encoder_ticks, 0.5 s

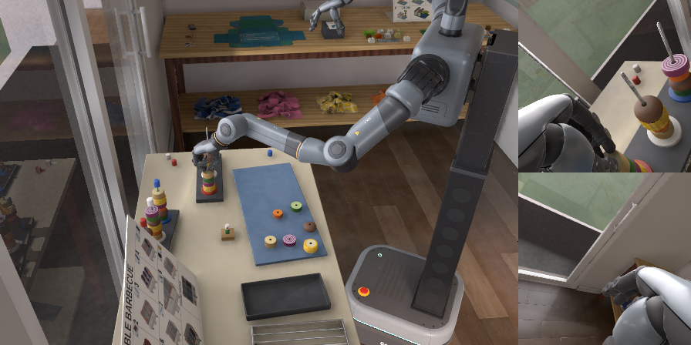R joints 50 92 -32 109 -98 71 -146, 539 -273 394, 0 0 -100, 100 0 0, 96, tips 17 -13 122, 29 106 123, 6 107 125, -18 107 121. L joints 28 43 -19 74 36 -56 21, 684 410 117, 2 0 -100, -99 -11 -2, 2, tips 18 -39 122, 25 -59 123, 6 -57 123, -13 -40 64. Torso joints 734. Base. Camera -119 1554 1121, 38 -71 -60, -89 -46 -1
2617,3094,1688,3290,931,2860,390,96,17,-13,122,29,106,123,6,107,125,-18,107,121,2363,2535,1830,2893,2452,1414,2285,2,18,-39,122,25,-59,123,6,-57,123,-13,-40,64,734,0,0,2048

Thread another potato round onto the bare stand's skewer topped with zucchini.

2630,3073,1680,3278,918,2874,390,96,17,-13,122,29,106,124,6,107,125,-18,107,121,2371,2519,1816,2843,2454,1443,2271,12,16,-33,124,25,-62,124,6,-61,124,-13,-40,65,734,0,0,2048
